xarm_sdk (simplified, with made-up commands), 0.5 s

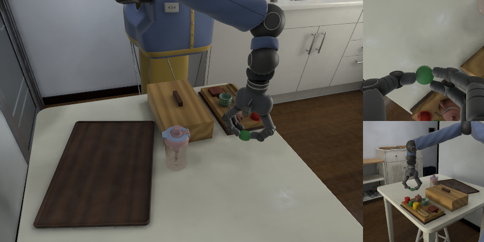R 855 -24 67, 1 1 -100, -79 -62 -1, 28, tips 0 -26 158, 15 26 160, -15 24 160. Camera 1389 -462 636, -73 29 -62, 34 94 3
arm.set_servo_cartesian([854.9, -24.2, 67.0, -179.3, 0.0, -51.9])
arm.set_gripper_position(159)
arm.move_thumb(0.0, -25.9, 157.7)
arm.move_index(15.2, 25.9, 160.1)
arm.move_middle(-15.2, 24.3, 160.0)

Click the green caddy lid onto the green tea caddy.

arm.set_servo_cartesian([783.4, 27.7, 101.5, -179.7, 0.3, -31.6])
arm.set_gripper_position(75)
arm.move_thumb(0.0, -11.9, 151.8)
arm.move_index(15.2, 11.9, 154.2)
arm.move_middle(-15.2, 12.3, 155.0)
